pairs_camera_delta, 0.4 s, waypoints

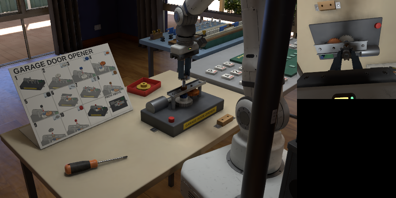R 138 -97 1245, 2 89 45, -73 32 -60, 25. Base. Camera 645, -3 -90 -44

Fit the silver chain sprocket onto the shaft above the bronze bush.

position x=+1 y=+10 z=+4 grip=-11 | base forward=+0 left=+0 turn_left=+0.0
